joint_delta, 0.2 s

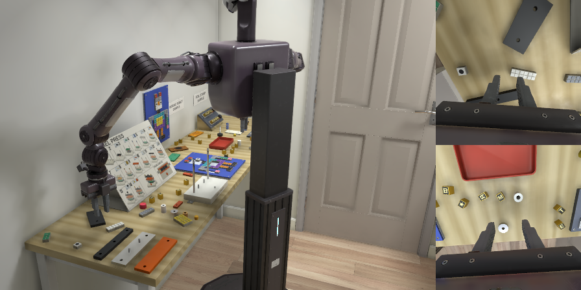R joints 74 61 -96 85 -69 -6 82, 473 -378 113, 0 0 -100, 51 -86 0, 47. L joints 69 118 -120 96 -41 5 -101, 107 607 86, 0 -1 -100, 19 -98 1, 29. Torso joints 898. Base. Camera -1095 1026 766, 74 -58 -34, -61 -79 1

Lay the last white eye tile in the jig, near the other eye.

R503502501503495501501500 L498464475388521571512500 T496 B500500500
